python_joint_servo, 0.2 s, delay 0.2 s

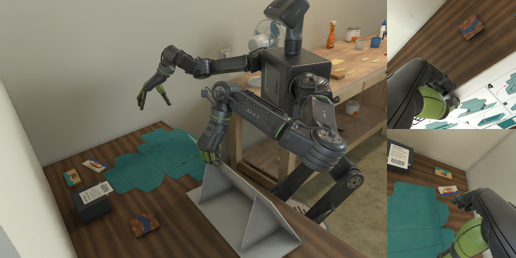R joints 84 15 -58 82 46 -99 51, 594 -50 307, 0 0 -100, 100 0 0, 96, tips 15 -12 123, 21 106 124, 4 106 125, -13 107 122, -28 104 102. L joints 78 69 -58 118 78 -104 68, 406 318 257, -29 -13 -95, -87 -39 32, 0, tips 15 -43 124, 21 -55 126, 4 -57 125, -13 -58 121, -28 -62 109. Torso joints 408. Base. Camera 520 1039 778, -6 -87 -49, -99 12 -10
right.servo_j([1.464, 0.261, -1.005, 1.432, 0.801, -1.720, 0.896])
right.gripper.move(0.096)
right.move_thumb(0.015, -0.012, 0.123)
right.move_index(0.021, 0.106, 0.124)
right.move_middle(0.004, 0.106, 0.125)
right.move_ring(-0.013, 0.107, 0.122)
right.move_little(-0.028, 0.104, 0.102)
left.servo_j([1.369, 1.207, -1.008, 2.064, 1.367, -1.820, 1.183])
left.gripper.move(0.000)
left.move_thumb(0.015, -0.043, 0.124)
left.move_index(0.021, -0.055, 0.126)
left.move_middle(0.004, -0.057, 0.125)
left.move_ring(-0.013, -0.058, 0.121)
left.move_little(-0.028, -0.062, 0.109)
torso.move(0.408)
base.move(0.000, 0.000, 0.000)

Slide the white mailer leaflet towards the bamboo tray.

left.servo_j([1.365, 1.231, -1.001, 2.056, 1.372, -1.813, 1.154])
left.move_thumb(0.017, -0.057, 0.118)
left.move_index(0.020, -0.046, 0.122)
left.move_middle(0.004, -0.054, 0.123)
left.move_ring(-0.013, -0.056, 0.120)
left.move_little(-0.028, -0.063, 0.109)
